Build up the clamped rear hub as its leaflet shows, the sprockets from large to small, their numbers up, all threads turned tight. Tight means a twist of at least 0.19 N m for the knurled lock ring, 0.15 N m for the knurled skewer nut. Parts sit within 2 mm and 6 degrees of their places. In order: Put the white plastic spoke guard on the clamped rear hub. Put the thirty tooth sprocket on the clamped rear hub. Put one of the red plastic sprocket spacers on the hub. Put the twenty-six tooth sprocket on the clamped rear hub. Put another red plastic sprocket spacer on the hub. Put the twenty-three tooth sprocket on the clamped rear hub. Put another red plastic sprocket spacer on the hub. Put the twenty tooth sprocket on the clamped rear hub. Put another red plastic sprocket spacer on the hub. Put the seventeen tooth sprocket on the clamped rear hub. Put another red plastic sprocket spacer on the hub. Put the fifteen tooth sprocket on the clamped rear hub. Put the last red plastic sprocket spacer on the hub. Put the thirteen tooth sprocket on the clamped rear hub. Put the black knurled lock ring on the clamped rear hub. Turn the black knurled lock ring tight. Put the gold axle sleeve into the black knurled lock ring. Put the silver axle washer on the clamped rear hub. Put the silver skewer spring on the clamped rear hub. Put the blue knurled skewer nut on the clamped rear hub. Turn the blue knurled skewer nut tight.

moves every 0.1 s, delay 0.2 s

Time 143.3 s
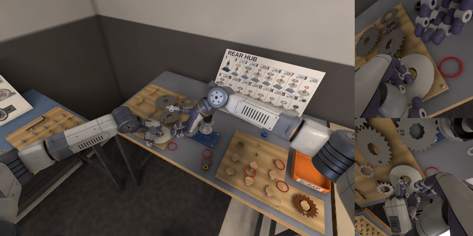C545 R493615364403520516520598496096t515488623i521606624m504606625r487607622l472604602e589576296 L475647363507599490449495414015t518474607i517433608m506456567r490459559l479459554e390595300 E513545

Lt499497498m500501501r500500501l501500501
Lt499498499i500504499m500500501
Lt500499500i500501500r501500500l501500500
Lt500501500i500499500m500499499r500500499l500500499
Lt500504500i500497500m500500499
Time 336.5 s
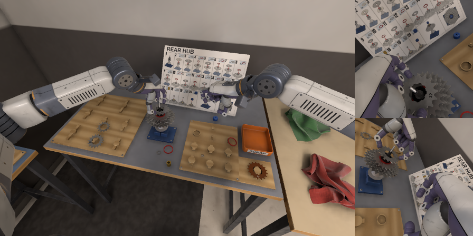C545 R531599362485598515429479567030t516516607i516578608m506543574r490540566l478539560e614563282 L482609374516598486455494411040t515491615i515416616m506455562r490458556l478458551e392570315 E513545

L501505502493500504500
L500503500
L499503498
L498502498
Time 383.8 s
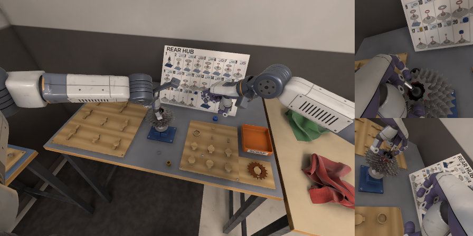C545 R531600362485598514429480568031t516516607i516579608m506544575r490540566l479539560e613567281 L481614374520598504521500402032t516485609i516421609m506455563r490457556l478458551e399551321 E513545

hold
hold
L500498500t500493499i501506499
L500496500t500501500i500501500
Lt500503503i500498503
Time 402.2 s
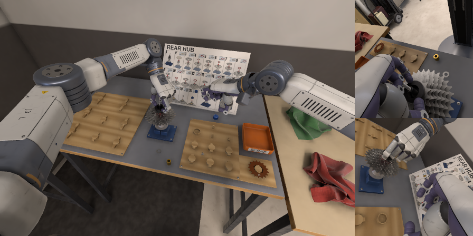C545 R531597362485598514429480568031t516516607i516579608m506544575r490540566l479539560e614565282 L482610374487599489436500577020t520477607i517431608m506455562r490457556l478458550e436556335 E513545

L503501500500550501500e526479499
L503501500499533501500
L503502500499514501500
hold
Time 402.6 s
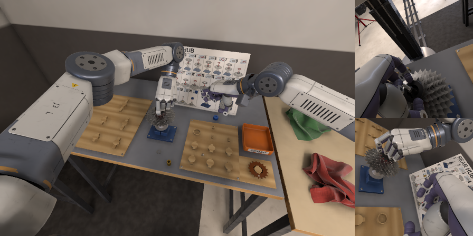C545 R531598362485598514429480568031t516516607i516579608m506544575r490540566l479539560e614565282 L482611374483599503513500599019t519477607i517430608m506455562r490457556l478458550e451550335 E513545

hold
L501500501500500500500
hold
hold
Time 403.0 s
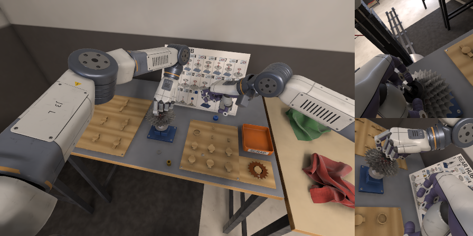C545 R531598362485598514429480568031t516516607i516579608m506544575r490540566l479539560e614566282 L482612374483598504525500597019t518477607i517430608m506455562r490457556l478458550e452550334 E513545

L502501500
L500500501500500500500
hold
hold
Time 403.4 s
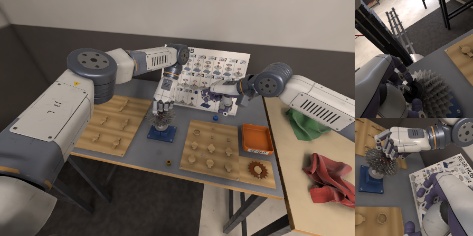C545 R531598362485598514429480568031t516516607i516579608m506544575r490540566l479539560e614565282 L482611374483599504525500597019t517477607i517430608m506455562r490457556l478458550e451550334 E513545

L501501500
L500500500500500500500
hold
hold
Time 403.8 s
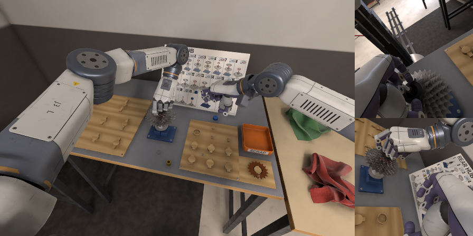C545 R531598362485598514429480568031t516516607i516579608m506544575r490540566l479539560e613565282 L481611374484599504525500597019t516477607i517430608m506455562r490457556l478458550e451550334 E513545

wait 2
L503501500500499501500t500493498i502508497
L505502500500498501500t500499500i500501500
L505502499500497501500t500502500i500498500
Lt499505501i499496500
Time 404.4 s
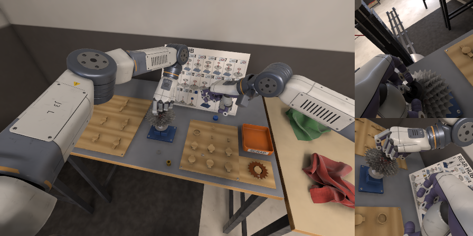C545 R531598362485598514429480568031t516516607i516579608m506544575r490540566l479539560e614565282 L481611374483599504525501597019t516477607i517430608m506455562r490457556l478458550e451550334 E513545

L502502500500497501500t497505501i499495500
L500500501500494500500t499503500
L499500501500480500500t500501499m500501503r500502502l500501502
L499500501500465500500t502500499i500499499m500501506r500501504l500501503e488504501
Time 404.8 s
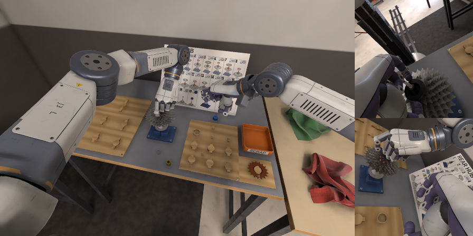C545 R531598362485598514429480568031t516516607i516579608m506544575r490540566l479539560e613565281 L482612374482598503520501598026t514482608i517425609m506455562r490457556l478458550e452551334 E513545

L499501501500453500500i500500499m500500507r500503505l501502506
L500500502500448500500m500500506r500501506l501501503
Re500500501 L499500501500445500500m500500506e448498498
L499499501500445500500r500500504l500500502
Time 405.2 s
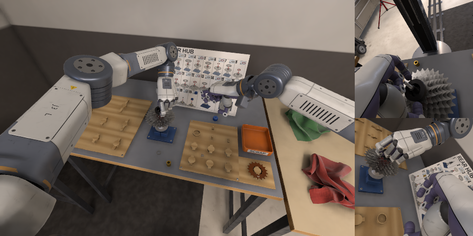C545 R531599362485598514429479568031t516516607i516579608m506544575r490540566l479539560e613566281 L483613374482598496480500598027t516482607i517424608m506456568r490459560l478460554e448553334 E513545

L498499501501445499500e433492488
Re499503500 L499499501501445499500r500500502
L498499500501444499500l500500502e437487479
L499500499500445499500
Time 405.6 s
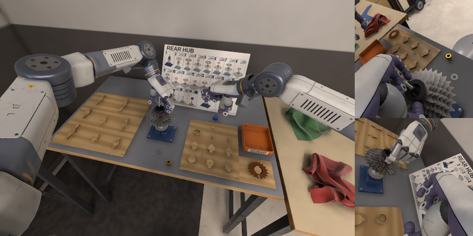C545 R531599362485598514429480568031t516516607i516579608m506544575r490540566l479539560e614565281 L483612374490598484413499549027t516482607i516424608m506456574r490460565l478460557e426552332 E513545

L499499500501446499500e453479475
L499500499501448500500l501501501
L499499498501455499500
L500499498500462499500e492467488
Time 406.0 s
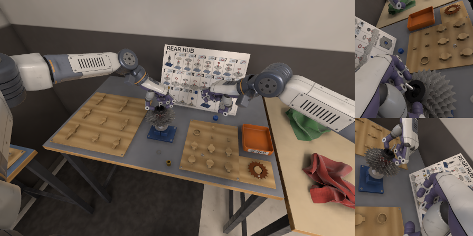C545 R531599362485598514429480568031t516516607i516579608m506544575r490540566l479539560e613566281 L483612374502598482401499484027t516482607i516424608m506456574r490460566l478460559e404545324 E513545

L500500499500466500500
L501500500500470500500
L500500500500474500500e522458498
L500499499499478500500e516475499
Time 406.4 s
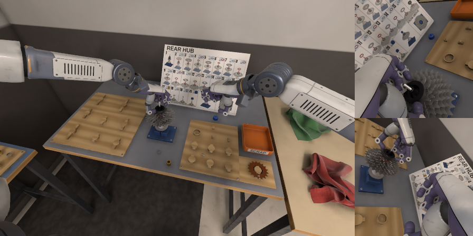C545 R531598362485598514429480568031t516516607i516579608m506544575r490540566l479539560e614566281 L482612374512599487428499430027t516482607i516424608m506456574r490460566l479461559e400532319 E513545

L500500499499480500500e506490499
L499501500500479500500e497504500
L500501500500475500500e491517502
L500501500500464500500e488532506
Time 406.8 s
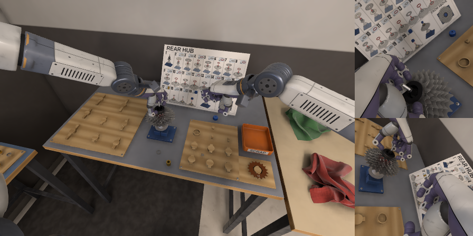C545 R531598362485598514429480568031t516516607i516579608m506544575r490540566l479539560e613566282 L482612374515598490450499414027t516482607i516424608m506456574r490460566l479461559e405520318 E513545

L499500500500454500500e497540512
L499499500501447500500e513530517
L500499500500446501500
L502500499500445501500
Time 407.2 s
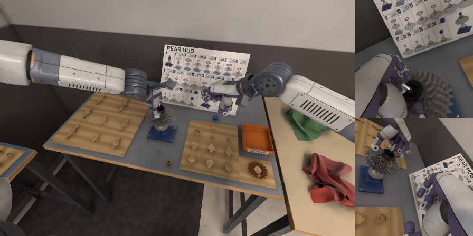C545 R531598362485598514429480568031t516516607i516579608m506544575r490540566l479539560e613566282 L482612374517598498494499400027t516482607i516424608m506456574r490460566l479461559e402531320 E513545

L502500498500449501500e547500520
L501501498500468501500
hold
hold
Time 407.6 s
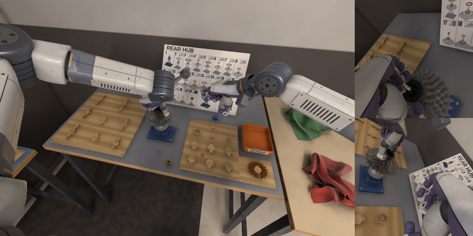C545 R531598362485598514429480568031t516516607i516579608m506544575r490540566l479539560e613566282 L482612374514598511563500422027t516482607i516424608m506456574r490460566l479461559e416535328 E513545

L499500500499500500500
hold
Li500501500
L501500500t501495500i500505500
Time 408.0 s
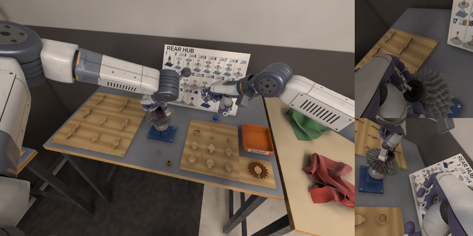C545 R531598362485598514429480568031t516516607i516579608m506544575r490540566l479539560e614566282 L482612374512599512571500430027t516482607i516424608m506456574r490460566l479461559e420535329 E513545

L501500500500501500500
L501500500500502500500i501505500
L501500500500503500500t499502500i500501500
L500500501500517500500t500498499i501505498m500500499r500500499l500500499
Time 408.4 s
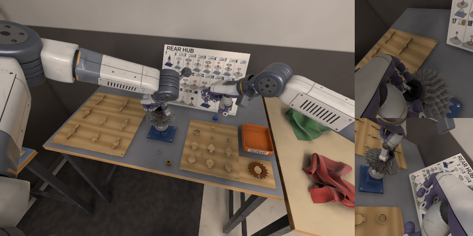C545 R531598362485598514429480568031t516516607i516579608m506544575r490540566l479539560e613566281 L482612374512599512571500430022t517479607i517427608m506456574r490460566l479461559e420535329 E513545

L500501501500538500500t500492498i501510496m500500497r500500497l500500497e465498486
L499501501500554499500t501489497i502512495l501500497
L499500500500560499500m500500497r500500497e452502476
L499500501500554499500t500488496i502512496m500500497r500500497l501499497e463500479
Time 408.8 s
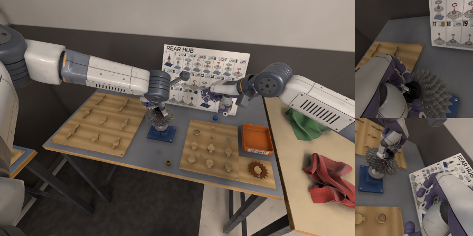C545 R531598362485598514429480568031t516516607i516579608m506544575r490540566l479539560e613566281 L482612374515599507543500410020t517478606i517430607m506456572r491460564l479461558e414534327 E513545

L499500501500546500500m500500497e476495484
L499501501501539500500i502513496m500500497r499500497l500500498e487494490
L500501502501536499500t499487496m500500497r499500497l500500498
L500501502500533499500e495506498
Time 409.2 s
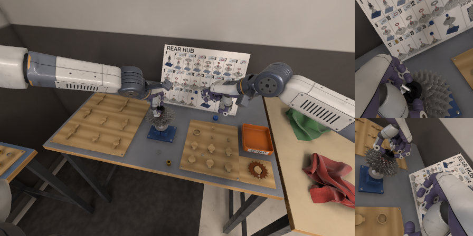C545 R531598362485598514429480568031t516516607i516579608m506544575r490540566l479539560e613566282 L483612374516599494474499403020t518478607i517430607m506456568r491460561l480460554e399534319 E513545

L500501503500530499500m500500497r500499498l500499498e493521500
L500501503500529500500e493532502
L500501503500530500500e496538504
L500501504500535500500m500499498r500499499l500499499e501544506
